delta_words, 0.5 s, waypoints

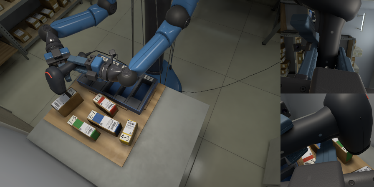R -314 548 364, 45 26 -86, -87 -11 -49, 0. L -280 504 403, -96 -4 29, 7 -99 10, 36. Base. Camera 1604, -3 89 46, 100 4 0

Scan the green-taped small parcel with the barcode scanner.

R right 92 down 3 near 65 tipaway 0 L right 92 down 1 near 66 tipnear 1 close 36 B500500500
